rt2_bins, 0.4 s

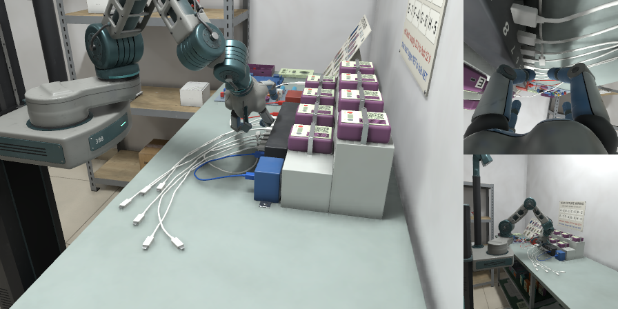R 513 208 893, 5 70 -72, -86 40 32, 92, tips 0 -26 158, 30 0 157, 0 84 158, -77 0 158. Base. Camera 743 -795 1276, -26 86 -44, 96 28 -1

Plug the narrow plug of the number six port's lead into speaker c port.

0 129 129 120 128 128 130 116 128 128 128 128 128 128 128 125 128 130 128 128 128 128 128
